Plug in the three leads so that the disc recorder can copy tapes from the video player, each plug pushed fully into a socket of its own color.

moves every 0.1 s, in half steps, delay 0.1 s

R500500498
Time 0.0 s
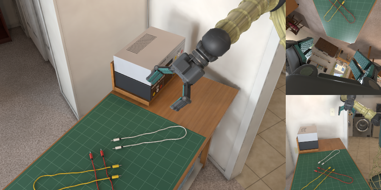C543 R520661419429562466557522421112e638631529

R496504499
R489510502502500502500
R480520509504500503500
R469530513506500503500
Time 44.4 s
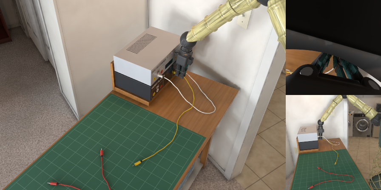C543 R558765574491599505555500583011e626619517

hold
hold
R501494496500500500512
hold
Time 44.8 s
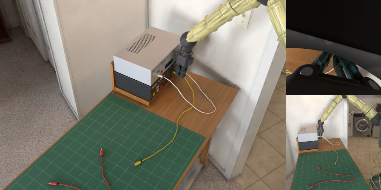C543 R558765574491599506555500583011e626618516

hold
hold
hold
R502494498
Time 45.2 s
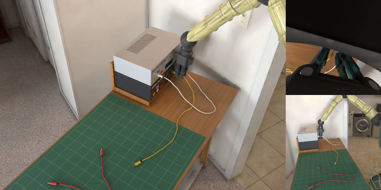C543 R559764574491599506556500583023e626618516

R505482495
R510466492e524480492
R515454486
R520436481502498500500
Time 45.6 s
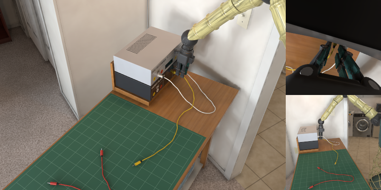C543 R560761573491599506556500583023e629616515

R517422475
R506416454506496501500
R490416435510490500500
R475424416514486499500
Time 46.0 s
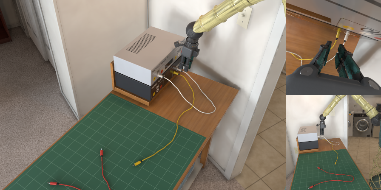C543 R562745567489599508554499584023e635604506

R463436404516482499500
R456448398514476499500
R452462398513472496500
R452476398511470494500e466468420
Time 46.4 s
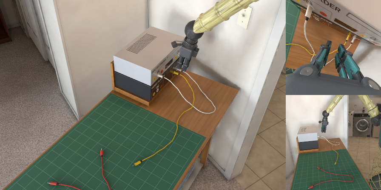C543 R554729545488597519539487591023e629587480

R449484393510470492500e466478429
R449494391506470489500
R451508393504470489500
R450524397502468488500
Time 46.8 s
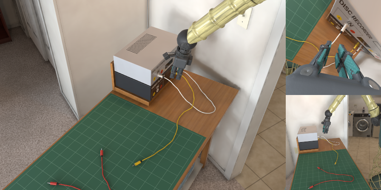C543 R544727524489597523519479596023e622584468

R450536395500468488500
R450540395500468490500
R452544398498468491500
R453546400495470493500
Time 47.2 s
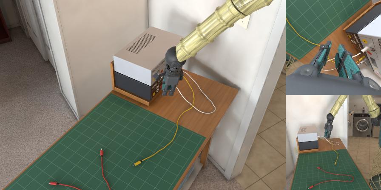C543 R533734501492597523493477597023e610586457

R453548402495468493521
R453546402491468492500
R454544398487470492500e457536525
R454542398485472491500e457542533
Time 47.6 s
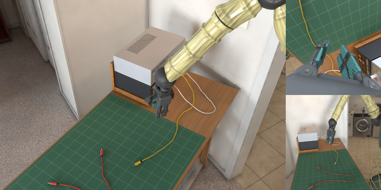C543 R522744479494598518469481593043e598591454

R453542400483474491500
R453542402483480491500
R456542407485484495500
R464542420488490498500
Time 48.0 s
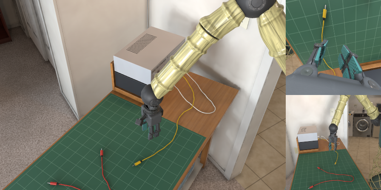C543 R512753456499600507450494587044e587601458

R471538438492494499500
R477534457494498499500
R485530473496500501500
R494524487
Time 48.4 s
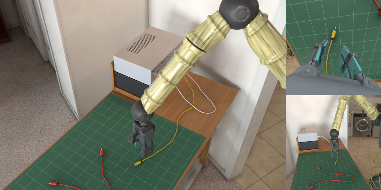C543 R505762442501600501446500584044e577609456

R499512496
R500504500
R500502500
hold
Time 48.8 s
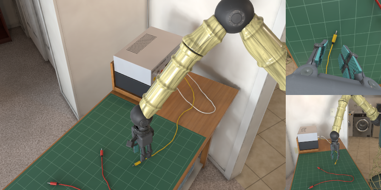C543 R504765440500600500446500584044e575612456

hold
R501506496500500500484
R499514494
R499526492
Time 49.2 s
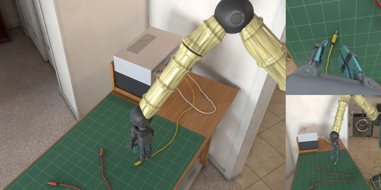C543 R504766440500600500446500584038e575612456

R499534492
R499536494
R498534498
R500524500
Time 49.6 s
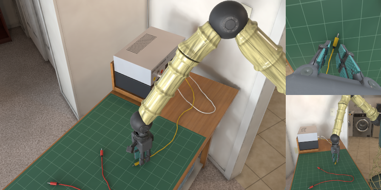C543 R504774439500600500446501584028e569617454

R500512500
R500506498
R500504500
hold
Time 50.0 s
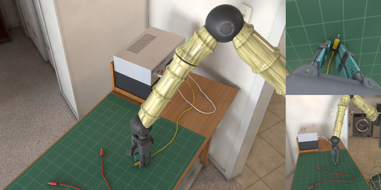C543 R504777439500600500446500584028e568618453

R500504500500500500490
R500504500500500500490
R500504500500500500490
R500504500500500500482
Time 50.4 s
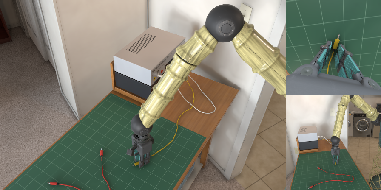C543 R504777439500600499446500584018e569618454

hold
hold
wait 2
R500494500
R500486500
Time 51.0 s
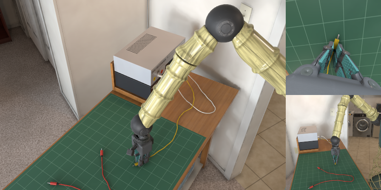C543 R504777439500600499446500584011e569618454

R502468500
R505450507502500500500
R510436524503504507500
R518432544505510515500
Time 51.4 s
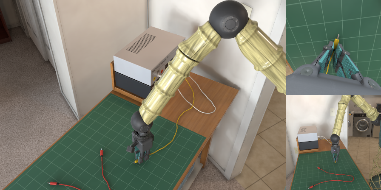C543 R504770439499600500446500584011e572614454

R528434570509522528500
R536440590511536539500
R542444601506546536500
R546448606497552526500
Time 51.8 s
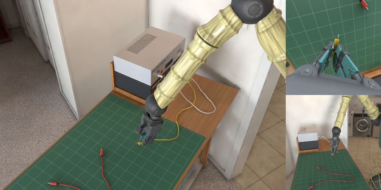C543 R510756454480598507462486591011e586598448

R546452612491554515500
R547454610486554508500
R546454606485554505500
R547454608483556503500
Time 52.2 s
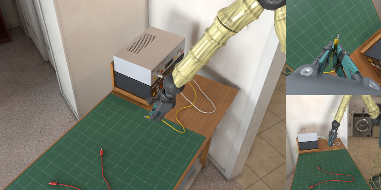C543 R520746478471595511503489599011e601589454

R547456608482554489500e563492568
R546456606478550476500e548502568
R542460605480540468500e526512558
R536468600484530465500e503522549
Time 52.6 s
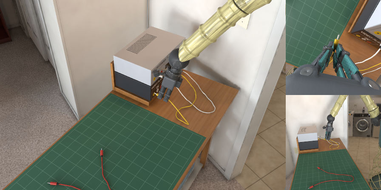C543 R531736501481598507542501591011e615587469

R520486591490518476500e488528545
R502508578496506487500
R488524555
R480528531
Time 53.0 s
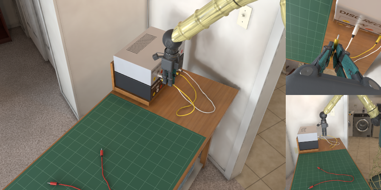C543 R536734523500600499555501583011e613595482

R481520515502500500500
R489510504
R496502501
hold
